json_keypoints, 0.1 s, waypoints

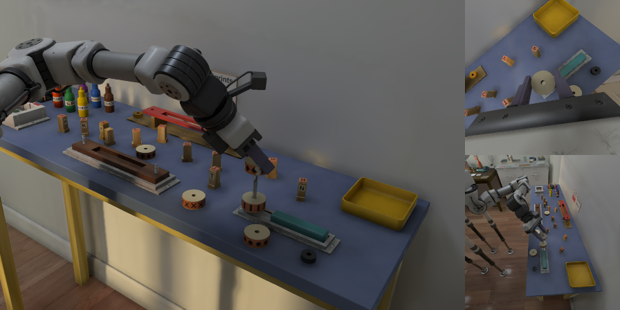R 706 -190 116, 60 -25 -76, -37 -93 1, 43. Camera 135 -619 475, 68 59 -44, 67 -74 5
{"arm": {"points": [634.3, -159.8, 207.3, 718.0, -160.1, 115.6, 694.6, -219.1, 116.4]}}

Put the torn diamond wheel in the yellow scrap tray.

{"arm": {"points": [683.8, -211.4, 233.3, 766.9, -204.0, 142.0, 751.2, -261.4, 142.5]}}
